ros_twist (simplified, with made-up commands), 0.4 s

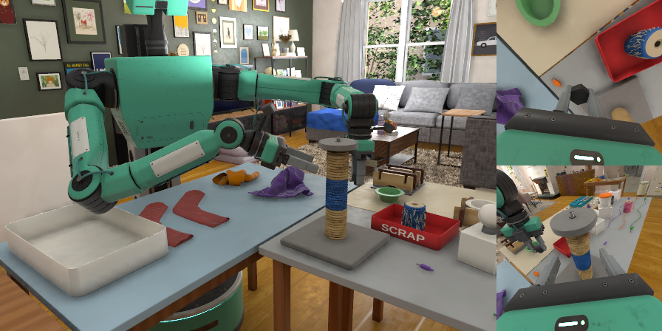R 682 163 857, 49 79 -38, 85 -53 0, 79. L 618 391 762, 0 0 -100, 90 -44 -1, 30. Base. Camera 1381 -404 1098, -84 47 -26, 50 87 -3

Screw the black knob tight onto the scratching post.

right_twist: {linear: {x: -0.042, y: -0.067, z: 0.056}, angular: {x: 0.00, y: 0.00, z: 0.00}}
right_gripper: {position: 0.079}
left_twist: {linear: {x: 0.002, y: -0.003, z: 0.222}, angular: {x: 0.00, y: -0.01, z: 0.35}}
left_gripper: {position: 0.000}
cmd_vel: {linear: {x: 0.000, y: 0.000}, angular: {z: 0.000}}
